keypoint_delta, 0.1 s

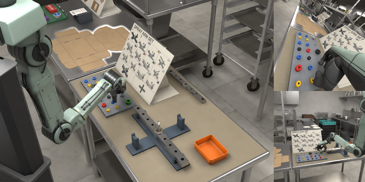R -158 1199 1466, 1 100 6, 12 -6 99, 12, tips 22 35 129, 23 78 130, 8 52 90, -13 48 80. Base. Camera 1265, -3 62 78, 100 4 0

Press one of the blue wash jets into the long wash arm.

R496507506499500506498500497t500500500i500500500m500500500r500500500 B500500500
